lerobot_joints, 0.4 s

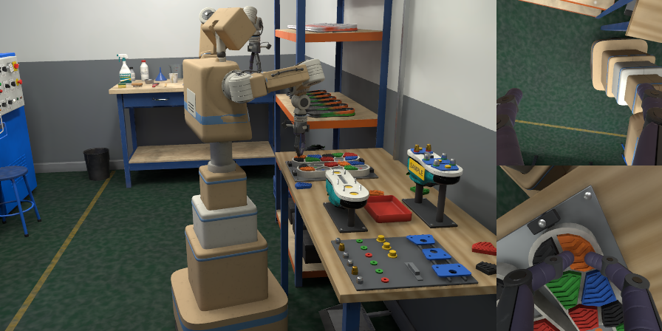R joints 101 0 -113 94 -66 8 138, 353 -66 59, 0 0 -100, 69 72 0, 11, tips 0 -14 145, 0 14 146. L joints -4 147 30 108 -82 58 -139, 286 373 384, 0 0 -100, 0 -100 0, 126, tips 0 75 146, 0 -74 147. Torso joints 486. Base. Camera -464 -1974 649, 27 91 -30, 96 -29 -2
{"right_j1.pos": 101.2, "right_j2.pos": -0.1, "right_j3.pos": -112.7, "right_j4.pos": 94.1, "right_j5.pos": -66.5, "right_j6.pos": 8.1, "right_j7.pos": 137.8, "right_grip.pos": 9, "right_thumb_x.pos": 0.0, "right_thumb_y.pos": -13.9, "right_thumb_z.pos": 145.0, "right_index_x.pos": 0.0, "right_index_y.pos": 13.6, "right_index_z.pos": 145.7, "left_j1.pos": -3.8, "left_j2.pos": 146.6, "left_j3.pos": 30.2, "left_j4.pos": 108.1, "left_j5.pos": -82.3, "left_j6.pos": 58.5, "left_j7.pos": -138.5, "left_grip.pos": 100, "left_thumb_x.pos": 0.0, "left_thumb_y.pos": 74.5, "left_thumb_z.pos": 146.0, "left_index_x.pos": 0.0, "left_index_y.pos": -74.0, "left_index_z.pos": 146.5, "t1.pos": 485.9, "forward.pos": 0.0, "left.pos": 0.0, "turn_left.pos": 0.0}

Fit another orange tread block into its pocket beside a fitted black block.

{"right_j1.pos": 99.8, "right_j2.pos": -0.2, "right_j3.pos": -113.7, "right_j4.pos": 93.4, "right_j5.pos": -65.2, "right_j6.pos": 6.9, "right_j7.pos": 137.0, "right_grip.pos": 0, "right_thumb_x.pos": 0.0, "right_thumb_y.pos": -7.8, "right_thumb_z.pos": 142.9, "right_index_x.pos": 0.0, "right_index_y.pos": 2.6, "right_index_z.pos": 142.1, "left_j1.pos": -4.0, "left_j2.pos": 147.0, "left_j3.pos": 30.0, "left_j4.pos": 107.5, "left_j5.pos": -82.4, "left_j6.pos": 58.7, "left_j7.pos": -139.1, "left_grip.pos": 100, "left_thumb_x.pos": 0.0, "left_thumb_y.pos": 74.5, "left_thumb_z.pos": 146.0, "left_index_x.pos": 0.0, "left_index_y.pos": -74.0, "left_index_z.pos": 146.5, "t1.pos": 484.9, "forward.pos": 0.0, "left.pos": 0.0, "turn_left.pos": 0.0}
